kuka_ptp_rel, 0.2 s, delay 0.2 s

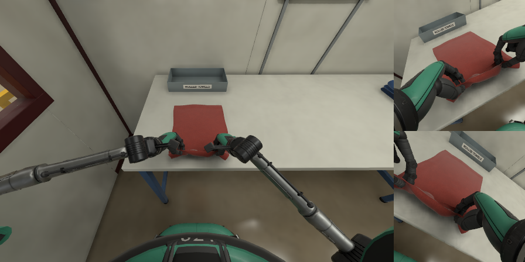R joints 8 29 -33 120 9 -70 42, 427 -89 822, 1 15 -99, 100 7 2, 2, tips 16 40 123, 24 58 125, 6 58 124, -11 43 56, -22 42 51. L joints 47 56 -76 122 23 -47 81, 421 68 841, -1 -37 -93, -99 11 -4, 2, tips 16 -39 123, 24 -56 125, 5 -57 125, -10 -43 56, -22 -42 51. Torso joints 290. Base. Head 0 46. Camera 114 0 1340, 64 0 -77, 0 -100 0

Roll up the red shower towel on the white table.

R: PTP_REL {A1 1.28, A2 -0.55, A3 1.02, A4 -0.13, A5 3.27, A6 -2.89, A7 -0.29}
R: GRIP(0.0)
L: PTP_REL {A1 2.10, A2 -0.90, A3 -0.03, A4 -0.33, A5 4.91, A6 -3.33, A7 -1.86}
L: GRIP(0.0)
